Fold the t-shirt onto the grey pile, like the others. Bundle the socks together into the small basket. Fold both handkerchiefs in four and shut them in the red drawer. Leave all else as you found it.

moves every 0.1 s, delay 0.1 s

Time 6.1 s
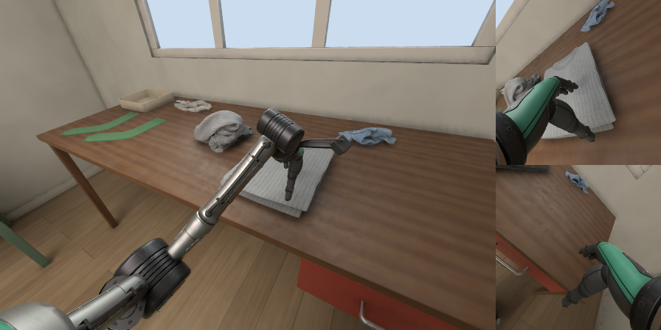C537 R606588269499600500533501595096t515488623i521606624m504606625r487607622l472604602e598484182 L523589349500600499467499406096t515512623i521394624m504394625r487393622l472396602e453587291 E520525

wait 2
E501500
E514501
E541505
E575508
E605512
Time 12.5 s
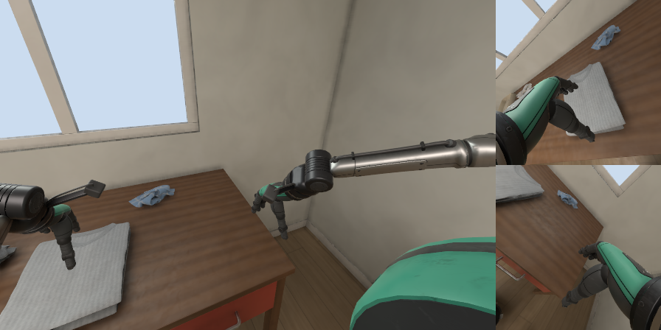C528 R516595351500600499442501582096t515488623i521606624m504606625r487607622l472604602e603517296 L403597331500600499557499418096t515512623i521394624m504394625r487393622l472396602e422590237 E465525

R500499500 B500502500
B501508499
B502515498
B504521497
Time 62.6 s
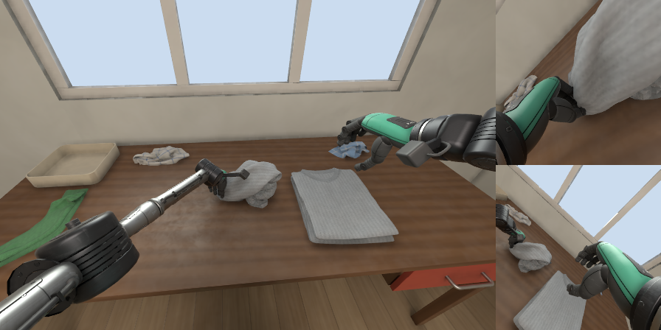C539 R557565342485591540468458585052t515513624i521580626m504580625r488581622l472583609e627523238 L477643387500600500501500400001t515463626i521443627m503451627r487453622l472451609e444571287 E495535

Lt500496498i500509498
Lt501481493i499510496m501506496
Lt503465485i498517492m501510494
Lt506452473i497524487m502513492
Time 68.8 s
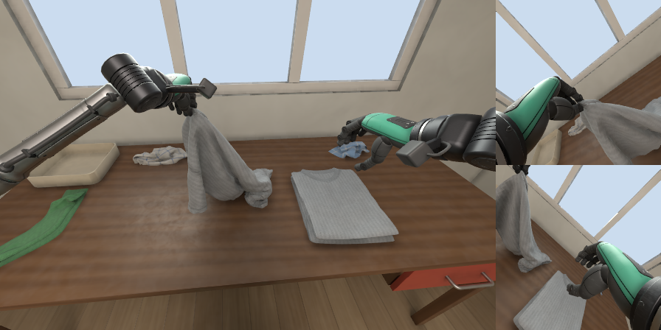C539 R557565342485591540468458585052t515513624i521580626m504580625r488581622l472583609e627523238 L464551371502587549497549413000t514453623i523444627m504455624r487453622l472451609e400555277 E495535

L500451492511501499500
L501451492511501499500
L501451492511501500500
L501451491512501500500e498486501
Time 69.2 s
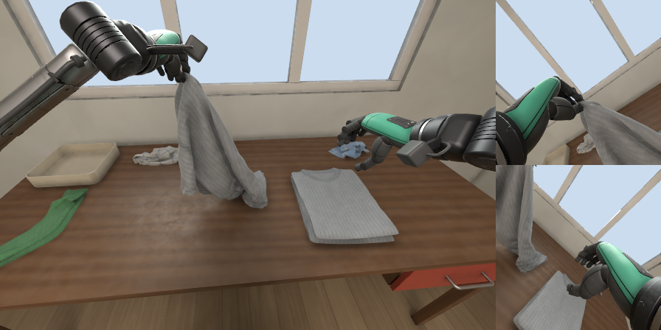C539 R557564342485591540468458585052t515513624i521580626m504580625r488581622l472583609e627523238 L464529368504578563496563422000t514453623i523444627m504455624r487453622l472451609e398549277 E495535

L500451491512501499500e498485501
L500451491511501499500e500486502
L501452491511501499500e502487503
L501451491512501499500e501486502
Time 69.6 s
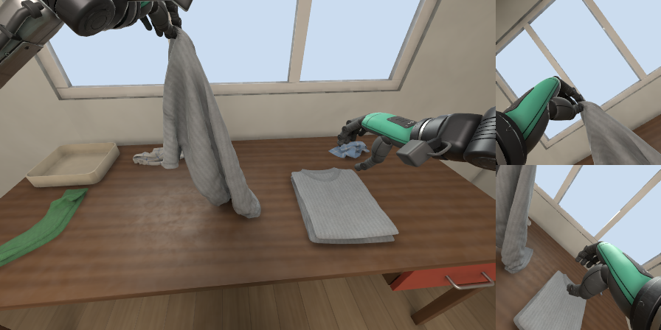C539 R557564342485591540468458585052t515513624i521580626m504580625r488581622l472583609e627523238 L465508365505566575496575434000t514453623i523444627m504455624r487453622l472451609e398543278 E495535

L501452491511501499500
L500452491511501499500
L500451491511501499500
L500452491512501499500
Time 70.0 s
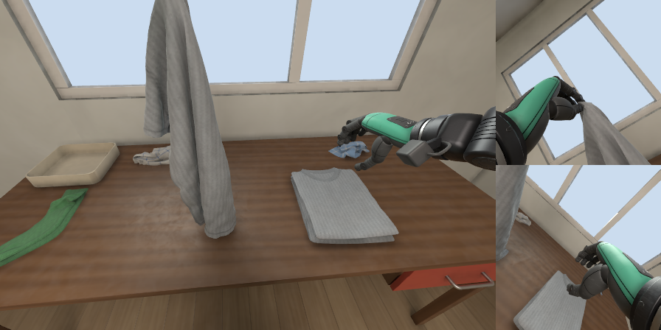C539 R557564342485591540468458585052t515513624i521580626m504580625r488581622l472583609e627523238 L465486362507553585496585448000t514453623i523444627m504455624r487453622l472451609e399536280 E495535

L501452490512501499500
L501452490511501499500e505482502
L501451490511502498500
L500454490511502498500
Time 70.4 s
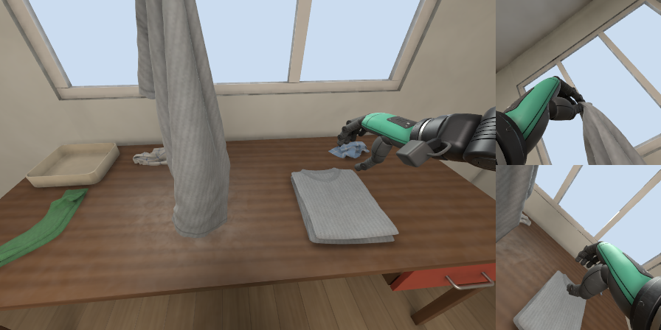C539 R557565342485591540468458585052t515513624i521580626m504580625r488581622l472583609e627523237 L465465358509538592496593462000t514453623i523444627m503455624r487453622l472451609e402530281 E495535

L500463492509501499500
L500473495507500500500
L500485497
hold
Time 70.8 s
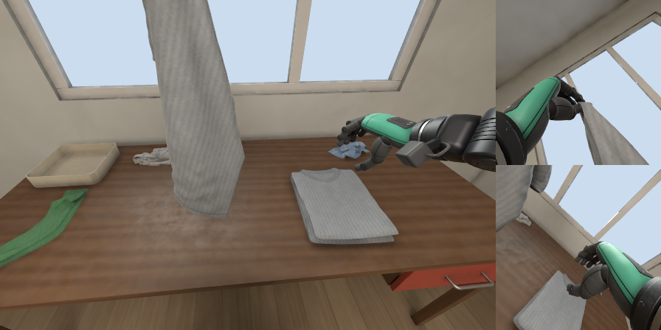C539 R557565342485591540468458585052t515513624i521580626m504580625r488581622l472583609e627523238 L466451356511527596497596473000t514453623i523444627m503455624r487453622l472451609e405525283 E495535

hold
L500500500501500499500
L500500500
hold
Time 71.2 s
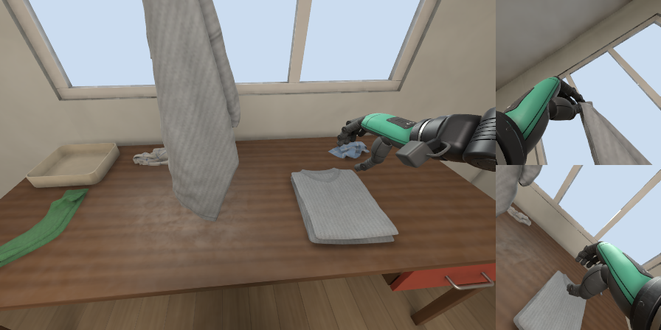C539 R557565342485591540468458585052t515513624i521580626m504580625r488581622l472583609e627523238 L466450356511526596498597474000t514453623i523444627m503455624r487453622l472451609e405524283 E495535

hold
hold
hold
hold
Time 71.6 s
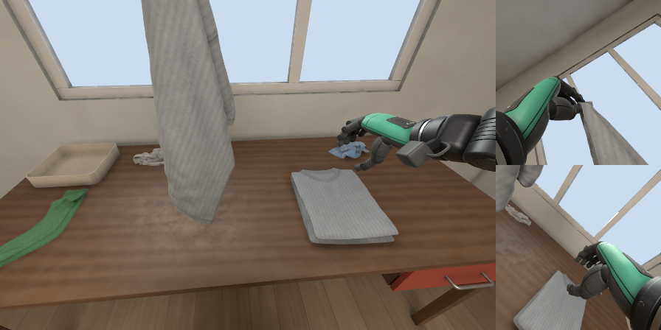C539 R557565342485591540468458585052t515513624i521580626m504580625r488581622l472583609e627523238 L466450356511526596498597474000t514453623i523444627m503455624r487453622l472451609e405525283 E495535

E503489
E510464
E518432
E524407
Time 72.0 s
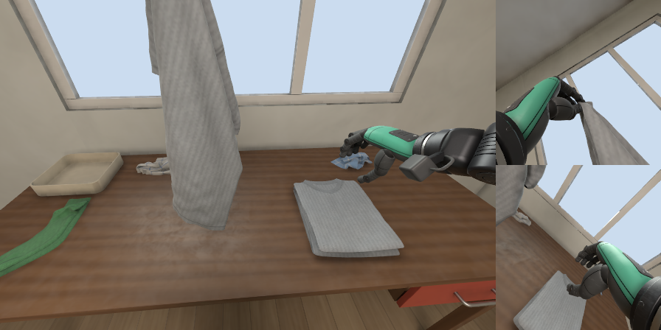C534 R560566340486591540469458585052t515513624i521580626m504580625r488581622l472583609e627525234 L468452356513526596497597474000t514453623i523444627m503455624r487453622l472451609e407526284 E496531

E526401
E522416
E514447
hold
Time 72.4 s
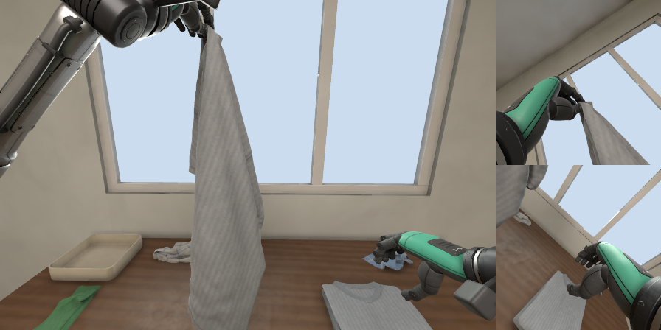C512 R572576332490591541479458588052t515513624i521580626m504580625r488581622l472583609e627534220 L482461357523526594494597475000t514453623i523444627m503455624r487453622l472451609e413536293 E502508

hold
hold
hold
hold
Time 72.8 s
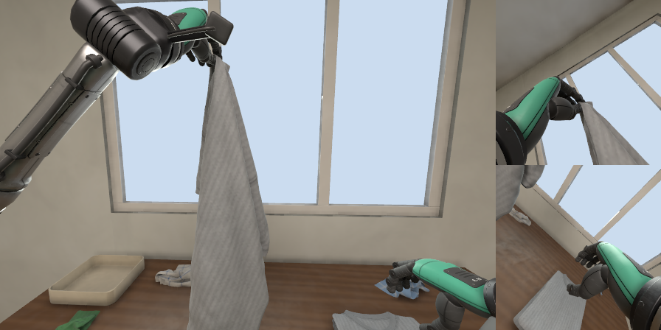C508 R573577331491591541480458588052t515513624i521580626m504580625r488581622l472583609e627535218 L484463358524526594494597475000t514453623i523444627m503455624r487453622l472451609e414537294 E503505

hold
hold
hold
hold
hold
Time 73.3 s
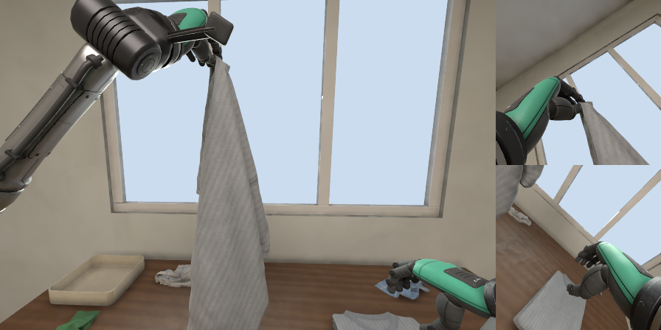C508 R573577331491591541480458588052t515513624i521580626m504580625r488581622l472583609e627535218 L484463358524526594494597475000t514453623i523444627m503455624r487453622l472451609e414537294 E503505

hold
hold
hold
hold
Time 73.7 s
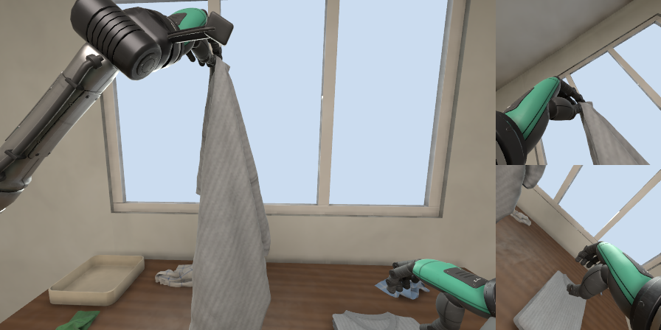C508 R573577331491591541480458588052t515513624i521580626m504580625r488581622l472583609e627535218 L484463358524526594494597475000t514453623i523444627m503455624r487453622l472451609e414537294 E503505

hold
hold
hold
hold
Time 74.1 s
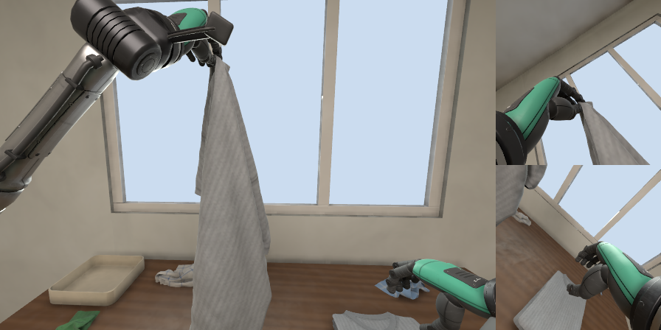C508 R573577331491591541480458588052t515513624i521580626m504580625r488581622l472583609e627535218 L484463358524526594494597475000t514453623i523444627m503455624r487453622l472451609e414537294 E503505

E500512
E500538
E500569
E500591
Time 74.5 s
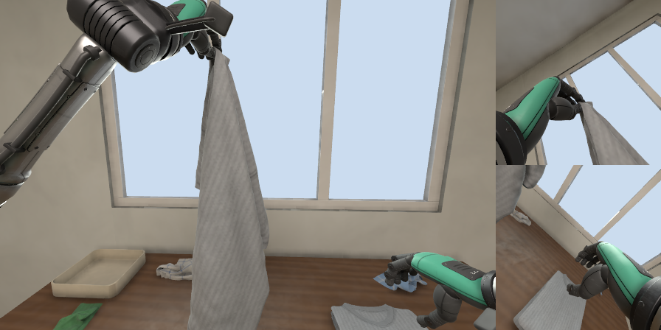C511 R573576331491591541480458588052t515513624i521580626m504580625r488581622l472583609e627534218 L484462358524526594494597475000t514453623i523444627m503455624r487453622l472451609e414536294 E503508

E500593
E500574
hold
hold
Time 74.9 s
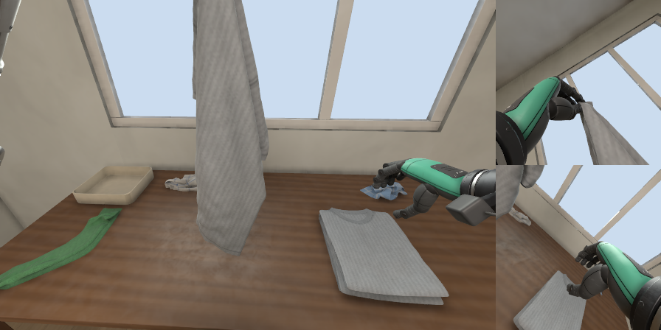C533 R573567332491591541480458588052t515513624i521580626m504580625r488581622l472583609e627525219 L484453358524526594494597475000t514453623i523444627m503455624r487453622l472451609e414527295 E503529

hold
hold
hold
hold
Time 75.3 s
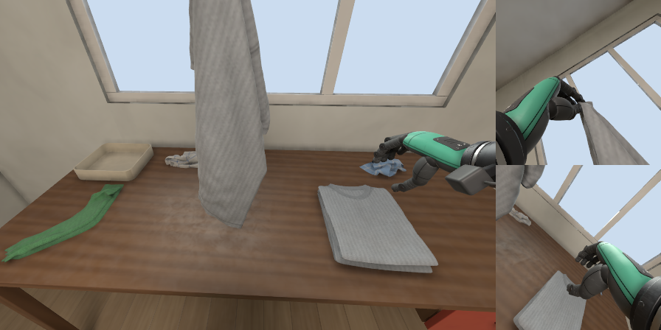C536 R573566333491591541480458588052t515513624i521580626m504580625r488581622l472583609e627524220 L484451359524526594494597475000t514453623i523444627m503455624r487453622l472451609e414525295 E503533

hold
hold
hold
hold
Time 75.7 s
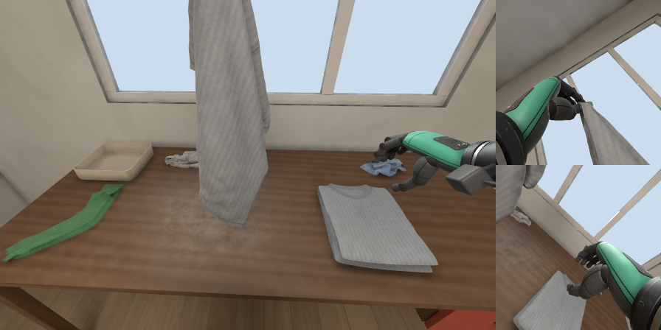C536 R573565333491591541480458588052t515513624i521580626m504580625r488581622l472583609e627524220 L484451359524526594494597475000t514453623i523444627m503455624r487453622l472451609e414525295 E503533

hold
hold
hold
R499495500499499503500t500499500i500501500m500501500r500501500l500501500
R498490502497497507500t500493500i500506500m500506500r500506500l500506500
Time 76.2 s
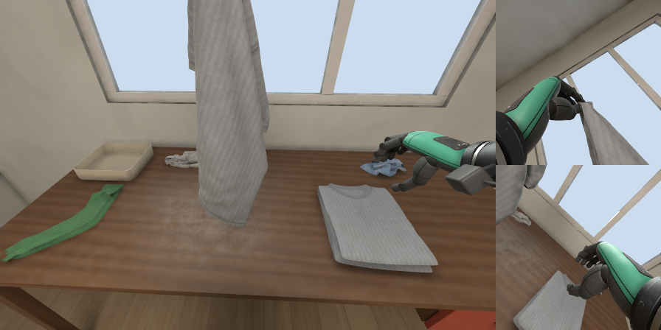C536 R573565333490591541480458588052t515513624i521580626m504580625r488581622l472583609e627524220 L484451359524526594494597475000t514453623i523444627m503455624r487453622l472451609e414525295 E503533

R496484503496496510500t500490500i500510500m500510500r500510500l501507499
R495479504495495512500t500491500l501505499
R494477505495494514500l500503499
R494477506495494515500l500501500
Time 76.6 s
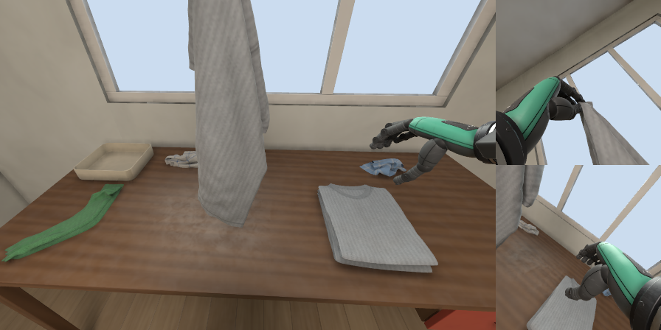C536 R570558334474590534480461590071t515504624i521590626m504590625r488590622l473590609e627523221 L484451359524526594494597475000t514453623i523444627m503455624r487453622l472451609e414525295 E503533

R493477506495494515500
R493477506495494514500l500501500
R493478506494494514500l500502499
R492478506494494514500
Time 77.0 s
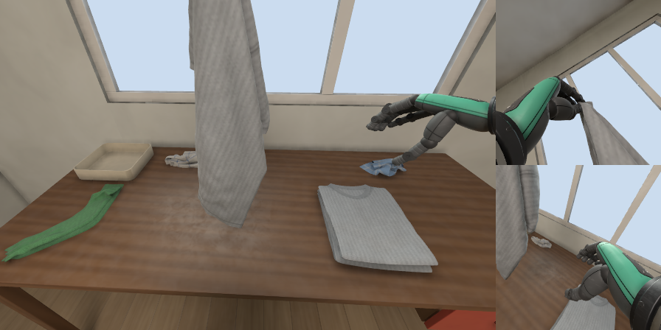C536 R567548337452585524481463591073t515503624i521590626m504590625r488591622l473592608e629534227 L484451359524526594494597475000t514453623i523444627m503455624r487453622l472451609e414525295 E503533

R492478506495494514500
R492478507495495515500
R491478507495496515500l499503499
R490478507495497515500
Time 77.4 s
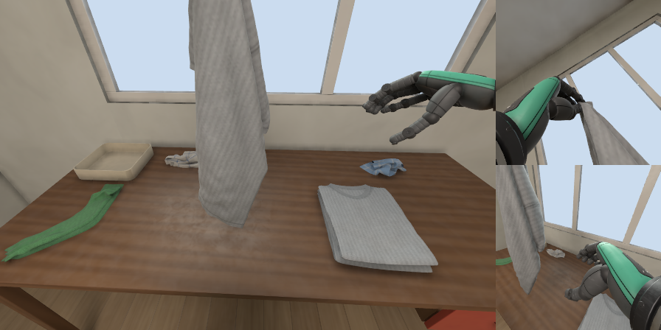C536 R562538339433574513481467592073t515503624i521590626m504590625r488591622l473590609e627547238 L484451359524526594494597475000t514453623i523444627m503455624r487453622l472451609e414525295 E503533

R491478507495497515500
R491479508495497515500
R490479508495498515500
R489478508495498515500
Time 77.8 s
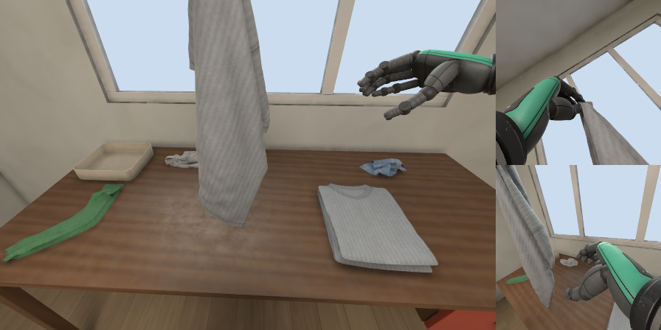C536 R558528342418558504483470594073t515503624i521590626m504590625r488591622l473591609e623553248 L484451359524526594494597475000t514453623i523444627m503455624r487453622l472451609e414525295 E503533

R489478508496498515500
R489479508496498515500
R491483507496498512500
R494488505497498509500
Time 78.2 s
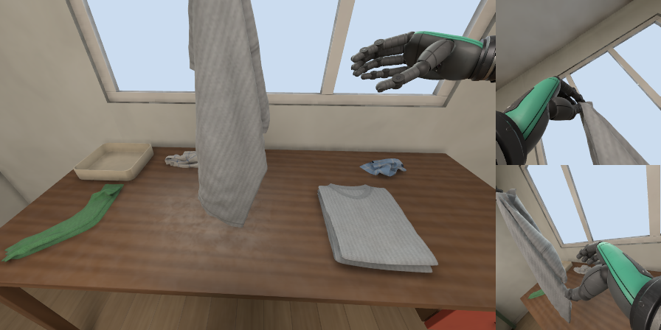C536 R553518346408539498487473595073t515503624i521590626m504590625r488591622l473591609e619556256 L484451359524526594494597475000t514453623i523444627m503455624r487453622l472451609e414525295 E503533

R497493503
R499497500500500502500
hold
hold
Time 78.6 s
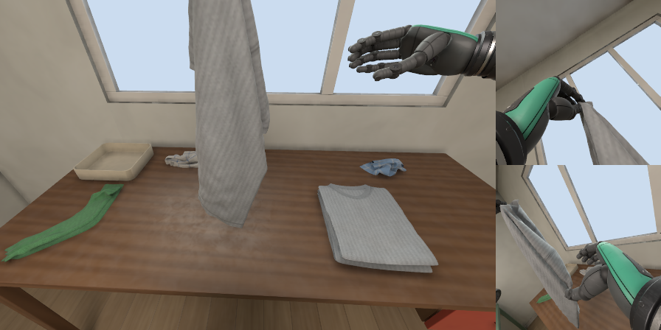C536 R551516347406533496487474596073t515503624i521590626m504590625r488591622l473591609e617557259 L484451359524526594494597475000t514453623i523444627m503455624r487453622l472451609e414525295 E503533

hold
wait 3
E500491
E500467
E500435
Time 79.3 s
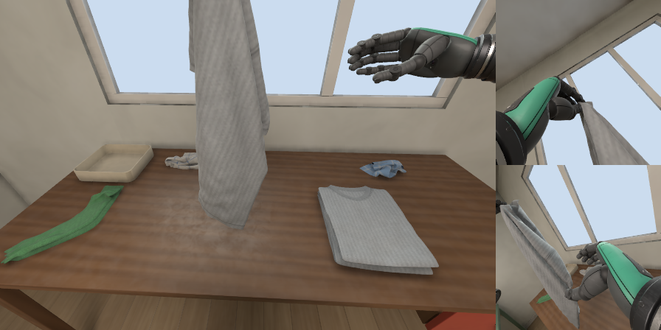C535 R551516346406533496487474596073t515503624i521590626m504590625r488591622l473591609e617558259 L484451359524526594494597475000t514453623i523444627m503455624r487453622l472451609e414526295 E503532

E500406
E500394
E500403
E500432
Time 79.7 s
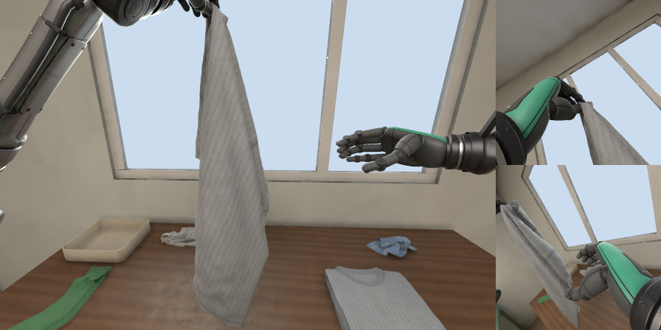C514 R552525345406533496487474596073t515503624i521590626m504590625r488591622l473591609e617567257 L484461358524526594494597475000t514453623i523444627m503455624r487453622l472451609e414535294 E503510

hold
hold
hold
hold
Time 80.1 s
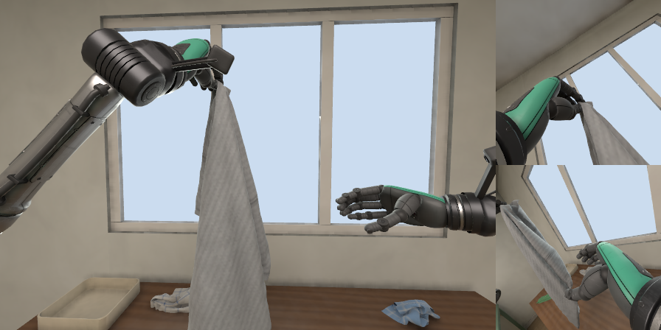C504 R552530346406533497488474596073t515503624i521590626m504590625r488591622l473591609e617571258 L484465358524526594494597475000t514453623i523444627m503455624r487453622l472451609e414539295 E503500

hold
hold
R500501500 L500499499500503500500
R501503500 L500499499500505500500
R501505500 L499499499499508500500
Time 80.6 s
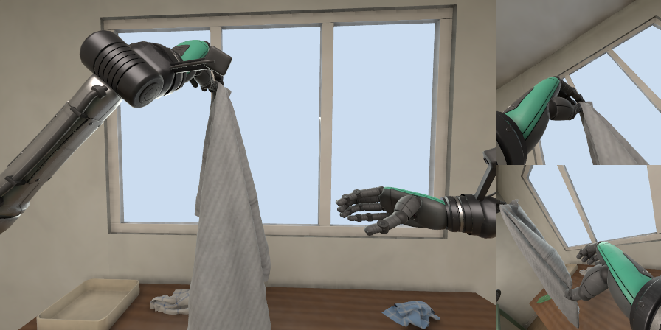C503 R552530346406533497488474596073t515503624i521590626m504590625r488591622l473591609e617571258 L484465358527526593493597475000t514453623i523444627m503455624r487453622l472451609e414540295 E503500

R501506499 L500500498499510501500
R501507499 L500500498500511501500
R502507500 L499499499500512500500
R502506500 L500499499499512500500
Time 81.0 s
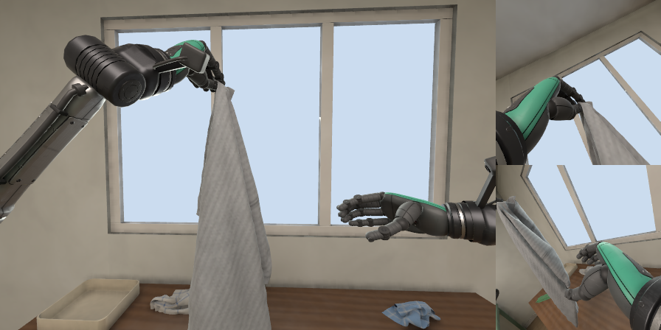C503 R553533346406533497488474596073t515503624i521590626m504590625r488591622l473591609e617573257 L485465357540527588489596476000t514453623i523444627m503455624r487453622l472451609e411541294 E503500

R502507500 L500499498499511500500e491500495
R501507499 L500499498500511501500
R501507499 L500499498500512501500
R502506500 L500499498500512500500
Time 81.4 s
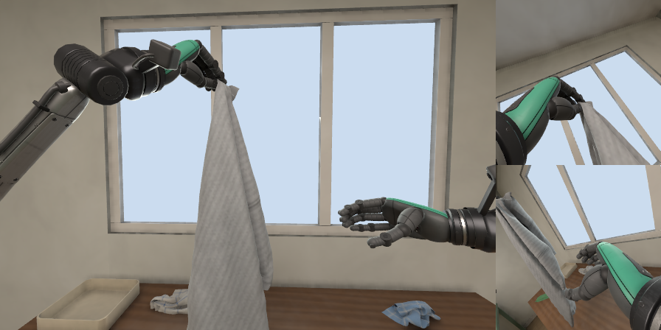C503 R553536345406533497488474596073t515503624i521590626m504590625r488591622l473591609e618574255 L486465357554528580484596477000t514453623i523444627m503455624r487453622l472451609e408541292 E503500

R502507500 L500500499500511500500
R502507500 L500500499500511500500
R502507500 L500499499499511500500
R502506500 L500499499499512500500
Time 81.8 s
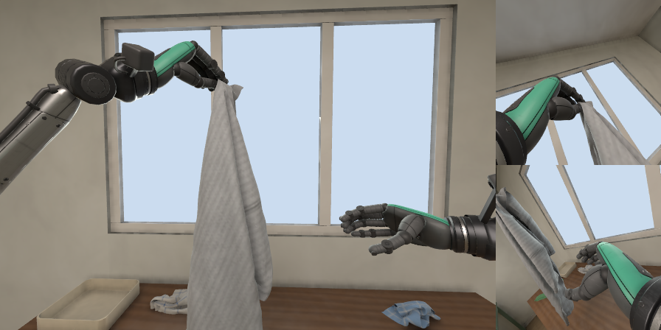C503 R554539346406533497488474596073t515503624i521590626m504590625r488591622l473591609e618575254 L486465356566528569480596480000t514453623i523444627m503455624r487453622l472451609e406542291 E503500

R502506499 L500499499500512501500
R502507499 L500499499500511500500
R501507500 L501499499500511500500
R502507500 L501500500499512501500
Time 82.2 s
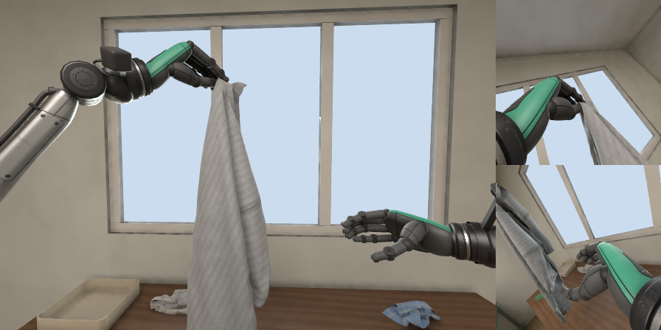C503 R555542345406533497488474596073t515503624i521590626m504590625r488591622l473591609e618576253 L487464355577529557477596483000t514453623i523444627m503455624r487453622l472451609e408543292 E503500

R502507500 L501500499499512501500
R502507500 L501500499500511500500
R501506500 L501499499500511500500
R501506499e502499496 L501499499499511500500
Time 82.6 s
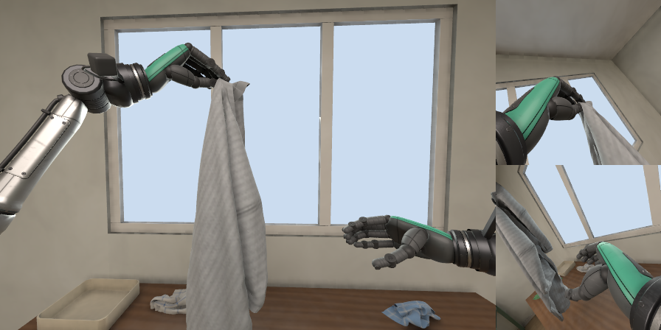C503 R556545346406533497488474596073t515503624i521590626m504590625r488591622l473591609e618578252 L487465354585530543473595487000t514453623i523444627m503455624r487453622l472451609e413544295 E503500

R502507499 L501499499499511501500
R502507499 L501500499500511501500
R502507500 L502499499500511500500
R501505500 L502499500499509500500
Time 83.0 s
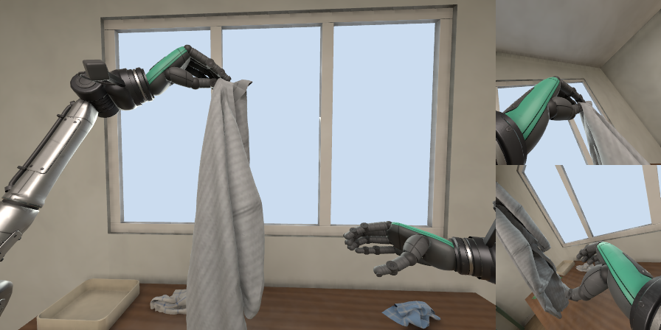C503 R557548346406533497488474596073t515503624i521590626m504590625r488591622l473591609e618578250 L488465354591531528471595492000t514452623i523444627m503455624r487453622l472451609e419543298 E503500

R501504500 L501499500499507500500
hold
hold
hold
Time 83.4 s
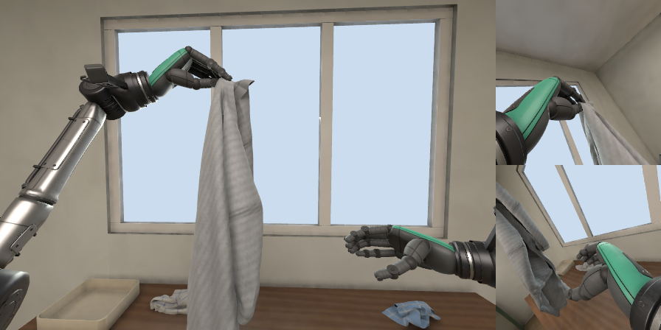C503 R557550346406533497488474596073t515503624i521590626m504590625r488591622l473591609e618579250 L489465353593531520470595493000t514452623i523444627m503455624r487453622l472451609e423541299 E503500

hold
hold
hold
hold
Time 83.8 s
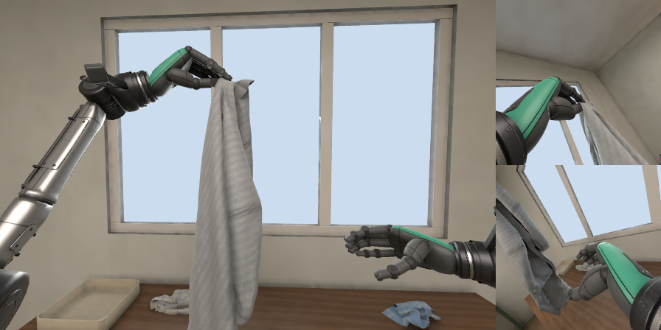C503 R557550346406533497488474596073t515503624i521590626m504590625r488591622l473591609e618579250 L489465353593531520470595493000t514452623i523444627m503455624r487453622l472451609e423541299 E503500

hold
hold
hold
hold
